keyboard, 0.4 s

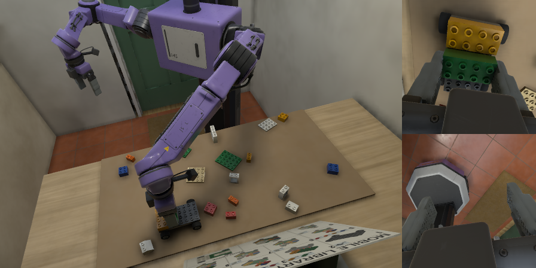R -535 575 878, 0 100 0, -84 0 54, 94. L -157 676 348, 0 100 0, -25 0 97, 62. Base. Camera 754, -7 71 70, 100 10 0

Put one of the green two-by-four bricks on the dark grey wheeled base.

L> a1 f8 w1 x10
